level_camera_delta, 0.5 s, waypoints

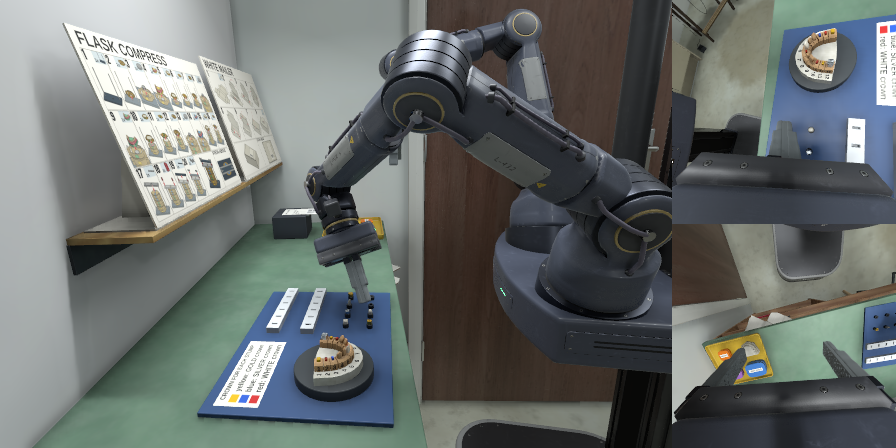R 150 109 1000, 0 100 0, -23 0 -97, 110. L 33 302 605, 24 82 -52, -95 32 6, 0. Camera 368, -1 27 96, 100 5 0

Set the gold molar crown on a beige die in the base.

R499500500 L482503590498465528516
